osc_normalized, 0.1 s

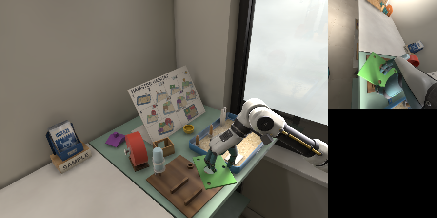R 439 -277 131, 1 -1 -100, 73 69 0, 38, tips 14 20 124, 24 72 125, 7 73 125, -10 42 56, -22 41 52. Base. Camera 259 265 689, 52 -69 -50, -82 -56 -7

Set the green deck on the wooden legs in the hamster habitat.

[0.087, -0.075, 0.021, 0.002, 0.001, -0.132, 0.52, 0.000, 0.000, 0.000, 0.000, 0.000, 0.000, 0.000, 0.000, 0.000, 0.000, 0.000, 0.000, 0.000, 0.000, 0.000, 0.000, 0.000, 0.000]
